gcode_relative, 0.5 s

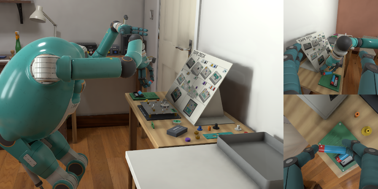R 483 211 86, 32 10 -94, -38 -90 -23, 56, tips 0 -36 145, 12 33 146, -12 41 147. L 384 331 334, 56 -82 -7, -83 -56 0, 126, tips 0 75 145, 12 -74 147, -12 -74 147. Base. Camera 559 -1423 497, -7 96 -28, 100 8 2

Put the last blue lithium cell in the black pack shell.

T1 G91 G1 X-32.6 Y-10.3 Z3.9 A5.6 B14.0 C-47.6 S41.3
